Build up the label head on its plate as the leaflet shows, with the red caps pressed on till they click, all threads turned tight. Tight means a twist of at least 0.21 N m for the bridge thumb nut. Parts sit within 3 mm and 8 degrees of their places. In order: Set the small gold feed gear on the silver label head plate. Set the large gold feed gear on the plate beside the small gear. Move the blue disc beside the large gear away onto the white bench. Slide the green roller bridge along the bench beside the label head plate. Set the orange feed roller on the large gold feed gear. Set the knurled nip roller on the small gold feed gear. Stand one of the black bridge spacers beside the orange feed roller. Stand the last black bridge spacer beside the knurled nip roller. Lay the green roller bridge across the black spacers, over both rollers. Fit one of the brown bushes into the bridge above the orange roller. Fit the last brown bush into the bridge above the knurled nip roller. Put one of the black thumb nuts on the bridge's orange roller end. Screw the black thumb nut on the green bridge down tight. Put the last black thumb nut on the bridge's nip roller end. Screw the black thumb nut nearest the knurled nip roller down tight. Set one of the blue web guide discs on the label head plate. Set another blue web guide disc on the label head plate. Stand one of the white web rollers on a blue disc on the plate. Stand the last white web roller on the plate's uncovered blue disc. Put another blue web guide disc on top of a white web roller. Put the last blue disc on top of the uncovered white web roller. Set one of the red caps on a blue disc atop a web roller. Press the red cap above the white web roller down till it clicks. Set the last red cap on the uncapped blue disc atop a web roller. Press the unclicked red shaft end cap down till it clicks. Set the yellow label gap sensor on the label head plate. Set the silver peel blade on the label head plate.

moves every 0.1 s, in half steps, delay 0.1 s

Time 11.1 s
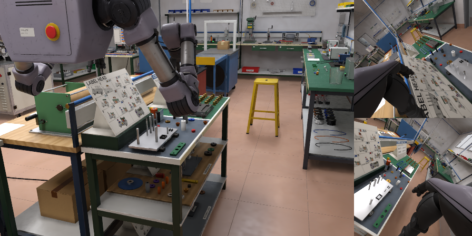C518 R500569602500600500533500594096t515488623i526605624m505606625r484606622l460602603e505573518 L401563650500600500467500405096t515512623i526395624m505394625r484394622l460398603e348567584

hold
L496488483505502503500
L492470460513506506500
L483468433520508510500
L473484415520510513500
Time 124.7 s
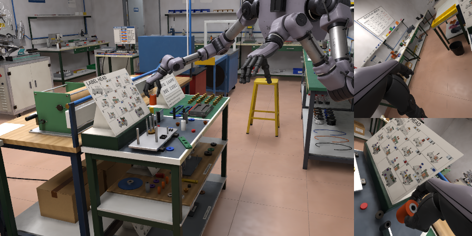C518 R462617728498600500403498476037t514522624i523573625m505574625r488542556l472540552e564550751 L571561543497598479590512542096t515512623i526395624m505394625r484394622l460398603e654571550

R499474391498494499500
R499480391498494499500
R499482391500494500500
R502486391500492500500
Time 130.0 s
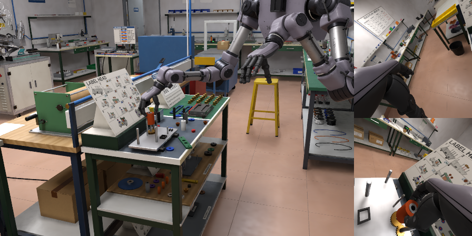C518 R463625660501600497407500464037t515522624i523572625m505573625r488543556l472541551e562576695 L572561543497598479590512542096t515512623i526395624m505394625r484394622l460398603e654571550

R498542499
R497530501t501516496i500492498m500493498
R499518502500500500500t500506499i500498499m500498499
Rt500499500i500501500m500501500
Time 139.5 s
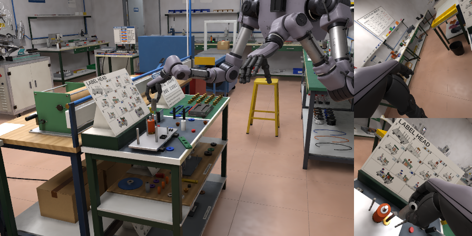C518 R468610672496600501406495533020t515530624i522565625m505564625r488543556l472540551e568579692 L572561543497598479590512542096t515512623i526395624m505394625r484394622l460398603e654571550

R490514475495500497500
R490514478
R495510492497500501500
R499510502
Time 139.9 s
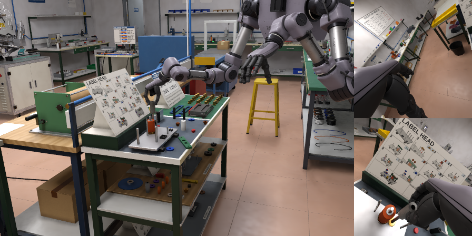C518 R466613668497600499406497533020t515530624i522565625m505564625r488543556l472540551e567578689 L571561543497598479590512542096t515512623i526395624m505394625r484394622l460398603e654571550

R501508503
R500506500
R500506500
R500504500
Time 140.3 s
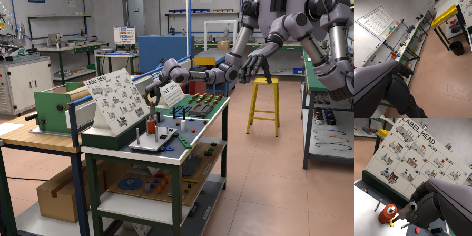C518 R466615668497600498406497533020t515530624i522565625m505564625r488543556l472540551e567578690 L572561543497598479590512542096t515512623i526395624m505394625r484394622l460398603e654571550

hold
hold
R498514499
R500532500
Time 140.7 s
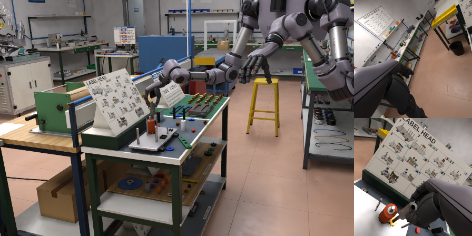C518 R466616669497600498406497533020t515530624i522565625m505564625r488543556l472540551e568579690 L572561543497598479590512542096t515512623i526395624m505394625r484394622l460398603e654571550

R500550500
R499560502
R499562502
R500554500
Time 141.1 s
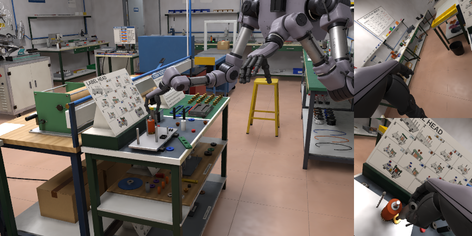C518 R466627669497600498406498533020t515530624i522565625m505564625r488543556l472540551e568579689 L572561543497598479590512542096t515512623i526395624m505394625r484394622l460398603e654571550

R500542500
R498530499t501514496i499491498m500494498
R498514499t500505499i500497499m500498499
R500506500t500499500i500501500m500501500
